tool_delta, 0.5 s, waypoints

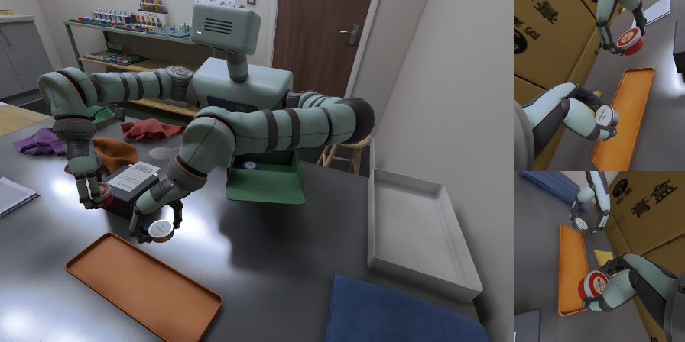R -294 359 378, 1 100 -3, 35 -3 -94, 41, tips 13 12 104, 18 66 105, 4 65 105. L -150 367 304, -3 100 -2, 86 3 52, 37, tips 13 -12 105, 18 -63 105, 3 -62 105. Base. Camera 509, 4 59 80, 100 -7 0

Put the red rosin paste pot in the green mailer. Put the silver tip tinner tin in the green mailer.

R546412451502502471485t501514498i499490499m500494499 L559567445499500524485t501486498i500509499m500504499 B500500500
